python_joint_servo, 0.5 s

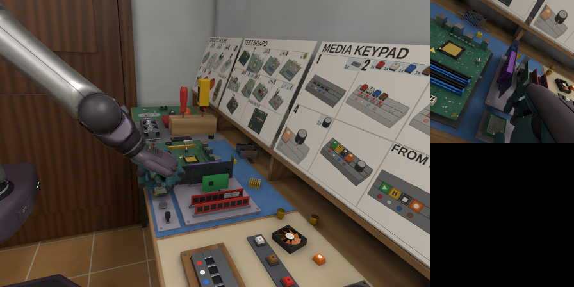R joints 27 11 0 117 45 26 -54, 481 -128 21, 1 14 -99, 99 -13 -1, 19, tips 17 23 106, 17 71 108, 6 44 74, -10 40 66, -22 39 60. Torso joints 506. Base. Camera 404 -673 372, 34 86 -38, 94 -34 6
arm.servo_j([0.469, 0.183, -0.007, 2.047, 0.785, 0.446, -0.937])
arm.gripper.move(0.019)
arm.move_thumb(0.017, 0.023, 0.106)
arm.move_index(0.017, 0.071, 0.108)
arm.move_middle(0.006, 0.044, 0.074)
arm.move_ring(-0.010, 0.040, 0.066)
arm.move_little(-0.022, 0.039, 0.060)
torso.move(0.506)
base.move(0.000, 0.000, 0.000)

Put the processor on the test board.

arm.servo_j([0.488, 0.210, 0.020, 2.069, 0.862, 0.404, -1.007])
arm.gripper.move(0.020)
arm.move_thumb(0.017, 0.022, 0.106)
arm.move_index(0.017, 0.072, 0.108)
arm.move_little(-0.021, 0.039, 0.060)
